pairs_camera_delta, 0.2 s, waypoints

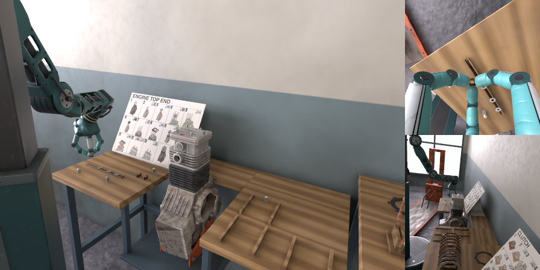R -462 83 1056, -4 95 32, 100 4 1, 10, tips 0 -14 136, 12 7 136, -11 6 136. Base. Camera 485, 4 -95 -32

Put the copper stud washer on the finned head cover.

position x=+12 y=-7 z=-1 rotation rx=-0.1 ry=+2.1 rz=+0.7 grip=-3 thumb thumb_x=+0 thumb_y=+0 thumb_z=-1 index index_x=-2 index_y=-1 index_z=-2 middle middle_x=+2 middle_y=-1 middle_z=-1 | base forward=+0 left=+0 turn_left=+0.0
